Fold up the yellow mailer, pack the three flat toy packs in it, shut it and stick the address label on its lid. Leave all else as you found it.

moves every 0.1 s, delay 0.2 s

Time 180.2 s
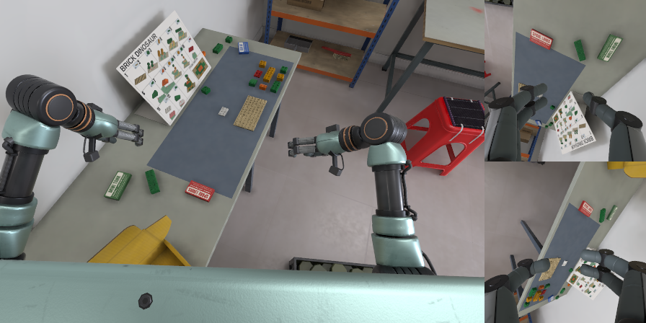C560 R541647341441577524419445481040t500471629i512528631m488528631e576626254 L423629340510594533400509502054t500536646i512465646m488465646e392610259 E502560

B560500493
B554499494
B550499494
B543500495
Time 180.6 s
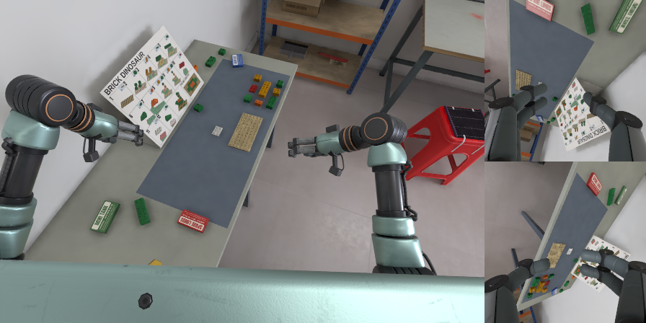C560 R541647340441577524419444481040t500471629i512528631m488528631e576626252 L423629340510594533400509502054t500536646i512465646m488465646e392610257 E502560

B537500495
B530500497
B522499498
B513500499
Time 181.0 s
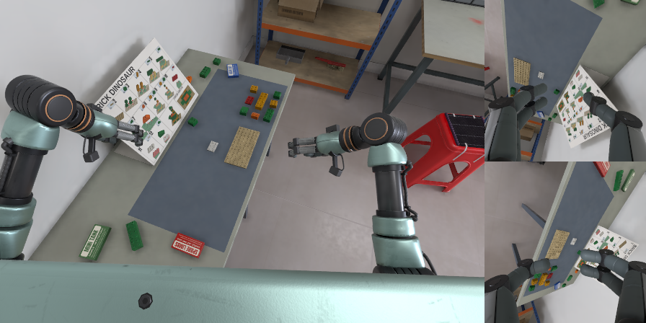C560 R541647340441577524419444481040t500471629i512528631m488528631e576626249 L423629340510594533400509502054t500536646i512465646m488465646e392610254 E502560

B505500499
hold
hold
hold
